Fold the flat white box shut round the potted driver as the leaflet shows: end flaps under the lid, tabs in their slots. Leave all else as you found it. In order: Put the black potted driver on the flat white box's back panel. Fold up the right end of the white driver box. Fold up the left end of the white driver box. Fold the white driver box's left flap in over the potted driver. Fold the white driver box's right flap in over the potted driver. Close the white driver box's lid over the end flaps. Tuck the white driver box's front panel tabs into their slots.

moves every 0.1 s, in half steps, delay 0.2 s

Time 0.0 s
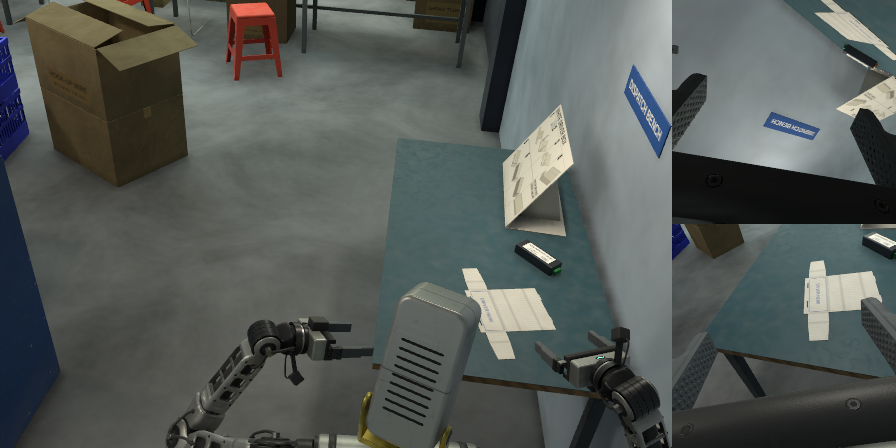C535 R630735501475530592596497527110e670784438 L529758519593524529465530589110e439802483

hold
R500498500 L500498500
R500490500e500490500 L500490500e500490500
R500478500e500478500 L500478500e500478500
R500468500e500468500 L500468500e500468498
R500460500e500460500 L500462500e500460500
R500454500e502452500 L500452500e499454504
R500448500e504448501 L500448500e501450508
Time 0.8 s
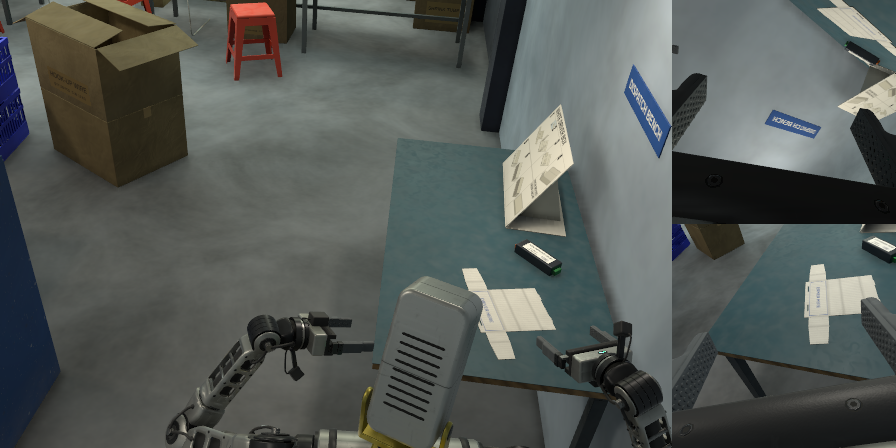C535 R630730501475530592596497527110e670780438 L529753519593524529465531589110e439797483

R500454500e502452500 L500454500e501456504
R500460500e500460500 L500460500e500460500
R500462500e498464500 L500462500e500462498
R500458500e500458500 L500458500e500458500
R500460500e500460500 L500460500e500460500
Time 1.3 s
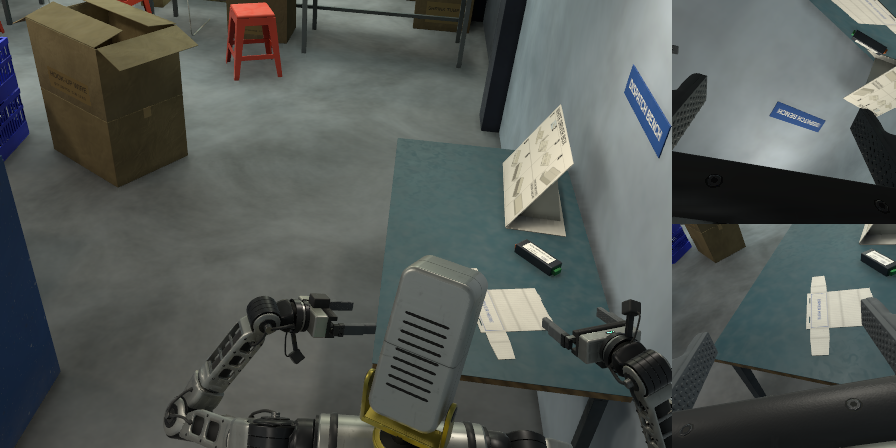C535 R630718501475530592596497527110e671767438 L529740519593524529465531588110e440785484

R500462500e500462500 L500462500e500462498
R500460500e500460500 L500460500e500460498
R500458500e500458500 L500458500e500458500
R500460500e500460500 L500460500e500460498
R500458500e500458500 L500458500e500458500
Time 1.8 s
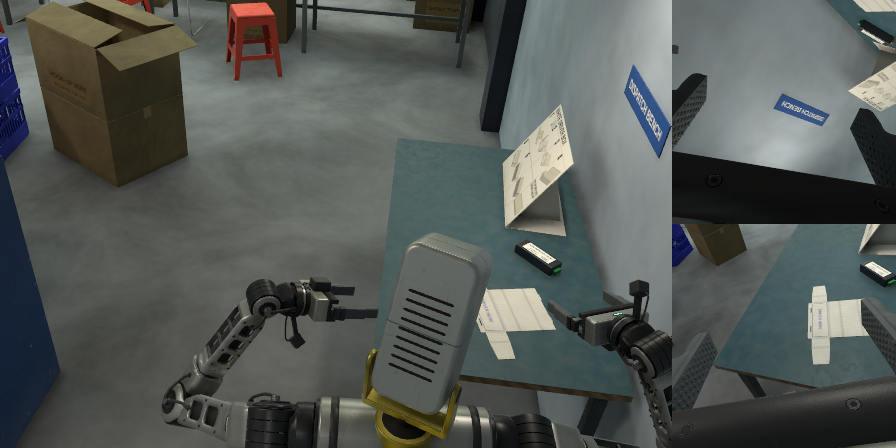C535 R630706501475530592596497527110e670756438 L529729519593524529465531589110e440774484

R500458500e500458500 L500456500e500458500
R500458500e500460500 L500460500e500458500
R500458500e500458500 L500460500e500460500
R500460500e500458500 L500460500e500460500
R500462500e500462500 L500460500e500460500
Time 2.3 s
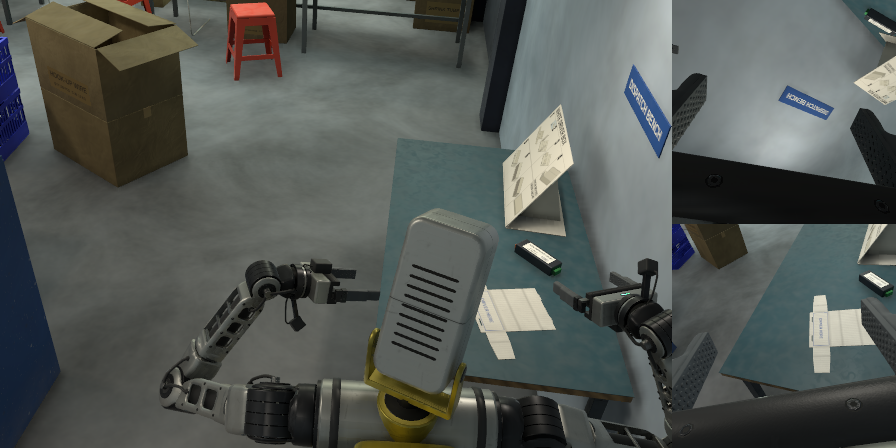C535 R630695501475530592596497527110e670744438 L529718519593524529465530589110e440762484

R500464500e500464500 L500462500e500462498
R500462500e500464500 L500462500e500462498
R500466500e498468500 L500466500e499464494
R500476500e496476501 L500476500e499472492
R500486500e498488502 L500486500e499484494
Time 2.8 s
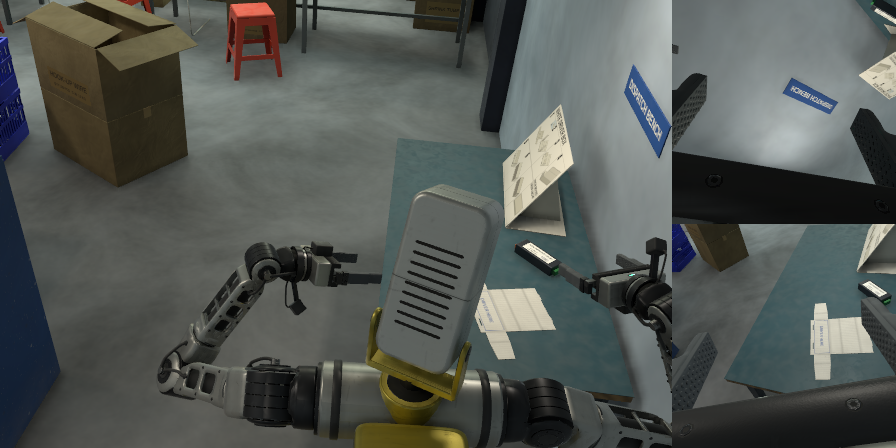C535 R630684501475530592596497527110e670733438 L529707519593524529465531589110e440752484

hold
hold
hold
B500500503
B501500509
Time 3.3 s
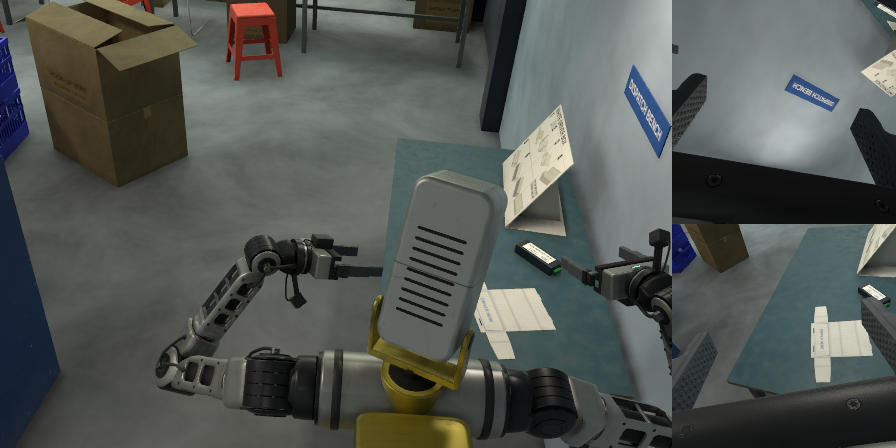C535 R630681501475530592596497527110e670730438 L529703519593524529465530589110e439748483

B503500516
B504500523
B505500530
L498500500 B506500537
R498500502 B507500543
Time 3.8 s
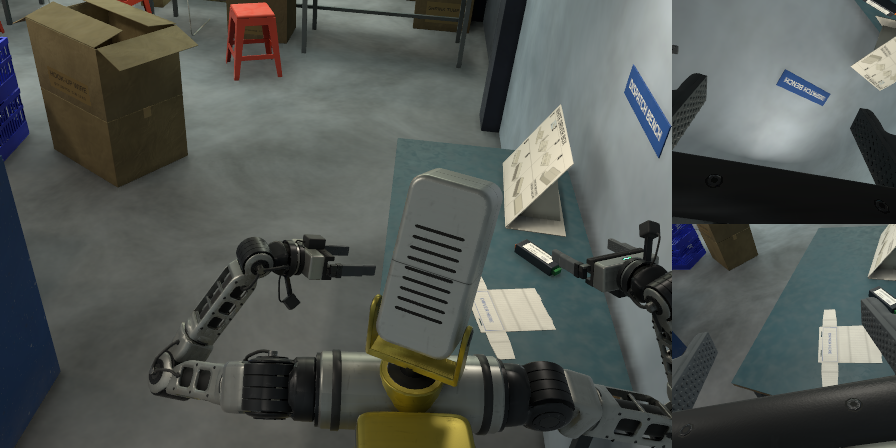C535 R626681507470530591595497532110e669730445 L524703519591524534460531586110e437748479

B508501549
B509501555
B510500560
B511500565
B511501569
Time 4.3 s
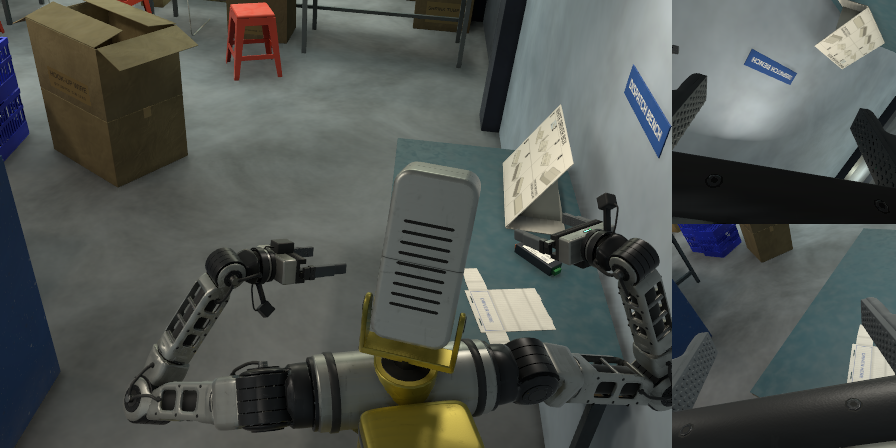C535 R609681525454530584587497549110e664730471 L507703519583524550445530578110e429748464

L498500500 B512501573
R498498500 B512501576
B513501579
B513501581
B514501582
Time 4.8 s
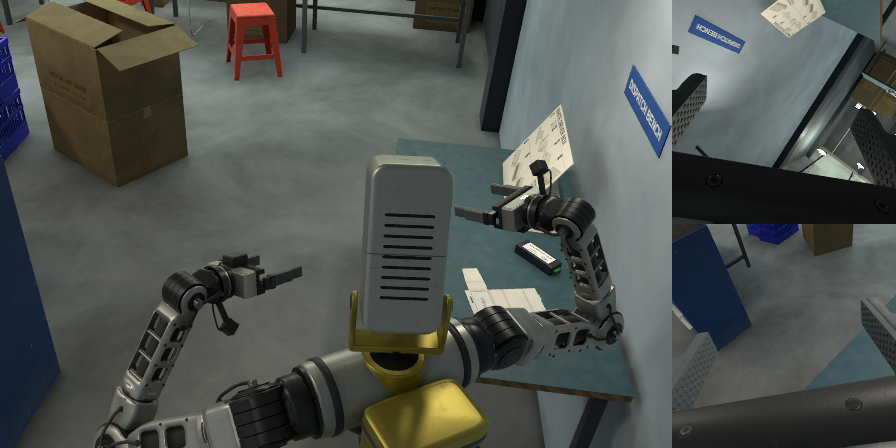C535 R579680546433530568570497571110e647730508 L482703512566524571426531559110e423748439

B514501583
B513501583
B513501582
B513501581
B513501579
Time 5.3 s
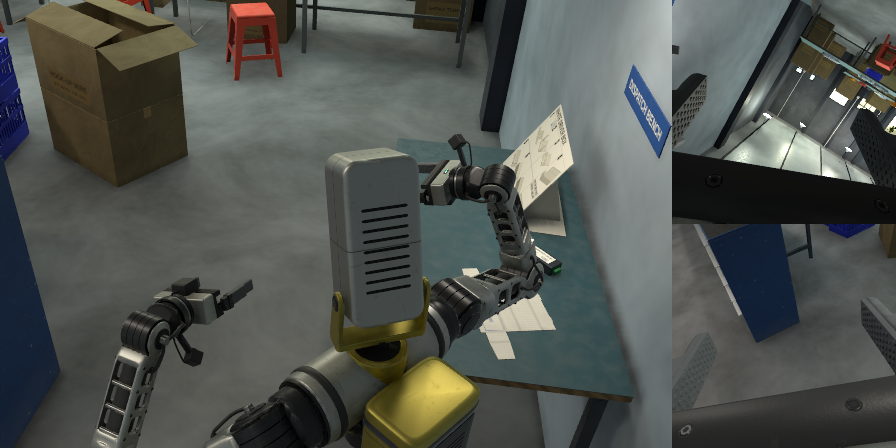C535 R539680559415530543545497589110e616730544 L458703496541524588411531533110e424748408

B513501577
B512501574
B511501570
B511501566
B510500562
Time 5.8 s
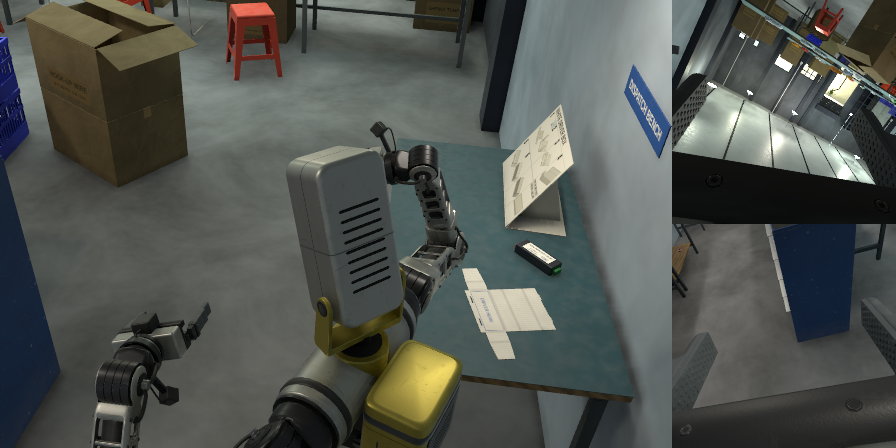C535 R499680559406530517517497599110e577730567 L441703475513524596405531506110e434748381

B509500557
R502500500 B508500551
B507500544
B506500538
R502500500 B506501532
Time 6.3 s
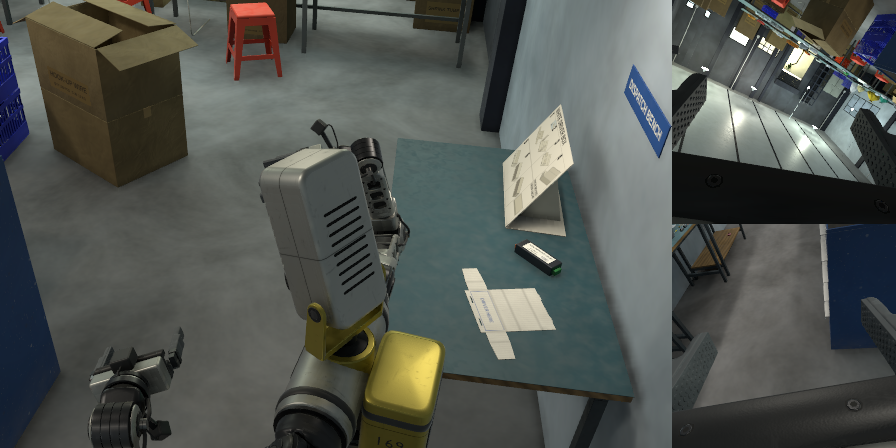C535 R472680552405530496495497600110e544730577 L432703457492524597406531485110e447748363

L500500502 B505500525
B503500518
R504500503 B501500511
hold
B503500497
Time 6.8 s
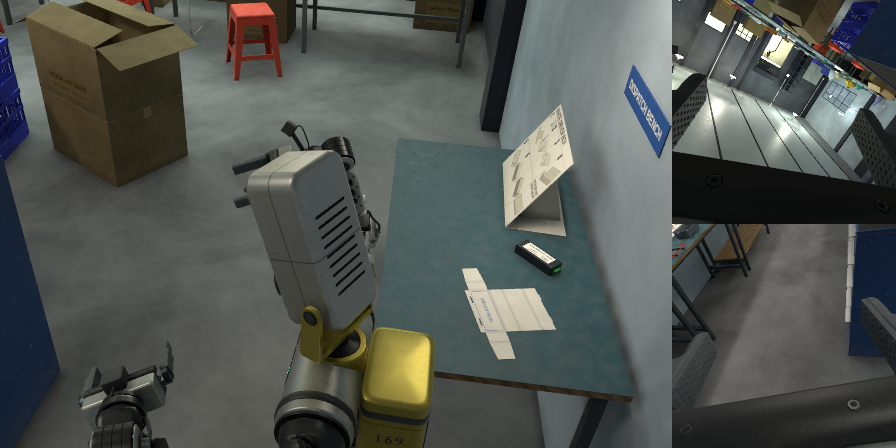C535 R459681546406530486485497599110e527730579 L430704449483524595408531475110e455748355

B507500492
L498500502 B513500487
B518500482
B522499477
L500500502 B526499472
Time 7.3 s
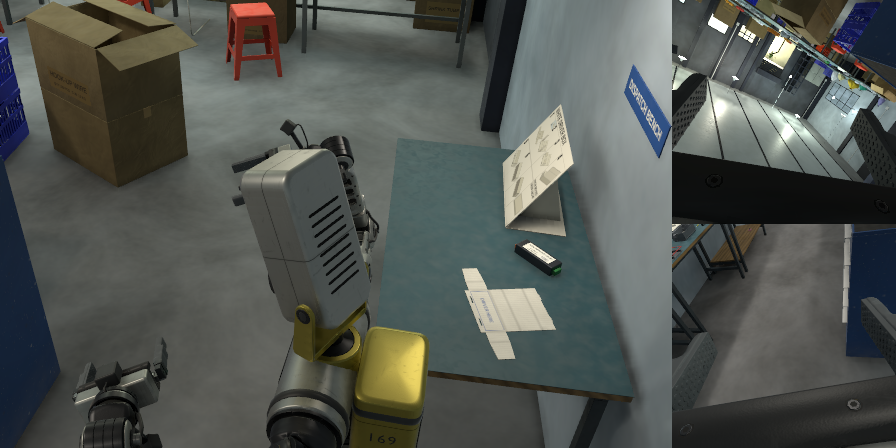C535 R459680548405530489487497599110e526730579 L426703452485524596407530478110e450748357

B531499467
B535499462
B539499457
R500500502 B543498453
B548498449
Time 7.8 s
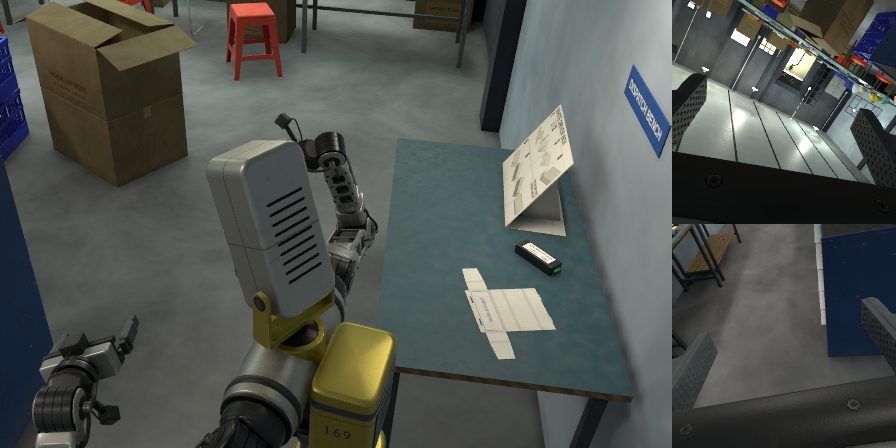C535 R455680559405530501500497600110e526730581 L411703467497524597405531490110e425747369

B551497446
L498502502 B554497442
B557497438
B561497435
R500502502 L500500502 B563496432
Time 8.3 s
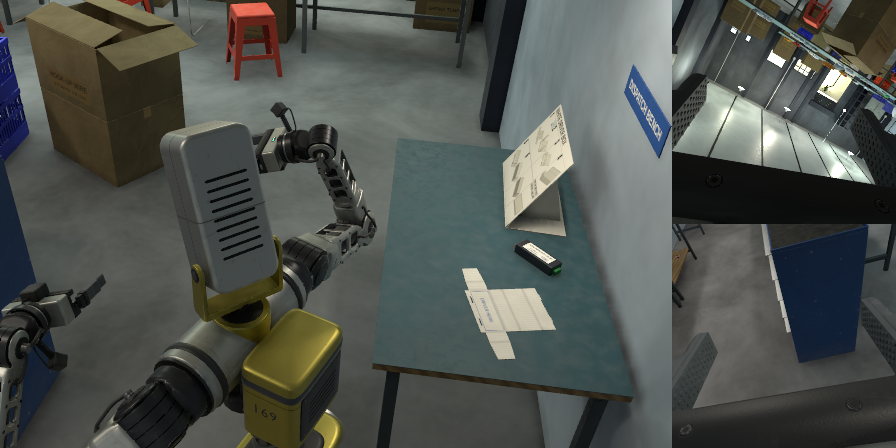C535 R452680578407530520520497598110e526730585 L390703497517524596405530509110e385747397

B565495429
B568495427
R502500500 B570495426
B571495424
B572495422
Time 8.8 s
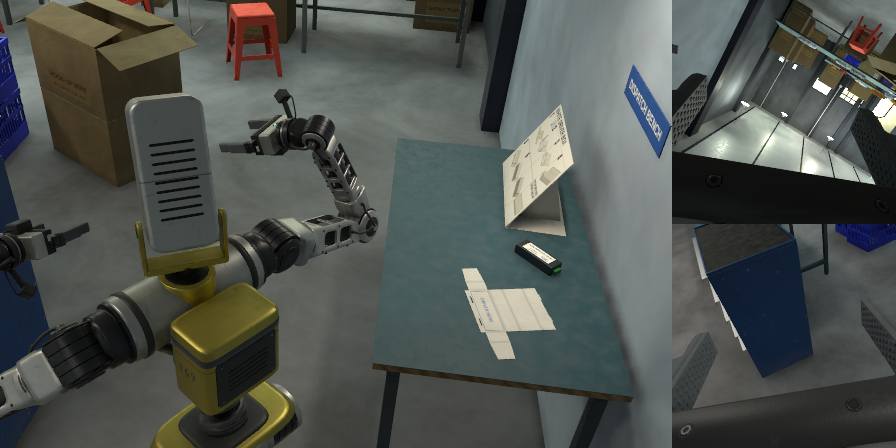C535 R454680602416530544546497589110e527730589 L372703541542524588411530534110e342747445

B573495421
B573495421
B574495420
B574494420
B573494421
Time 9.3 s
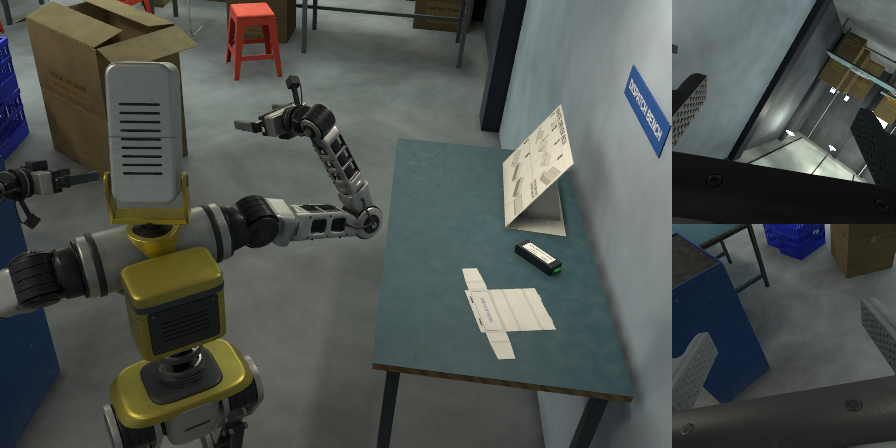C535 R464680628433530567570497571110e529730594 L367703594566524571425531559110e310747511

B572495422
B572495422
B571495424
B569495426
B567496428
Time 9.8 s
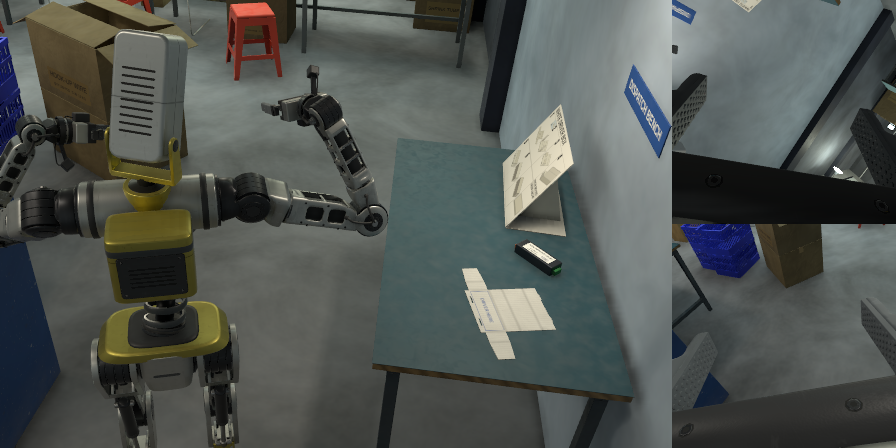C535 R481680649456530585588497547110e533730597 L379703646584524548446531579110e299747584

B565496430
B562496432
B560496435
B557497439
R500500500 B553497443
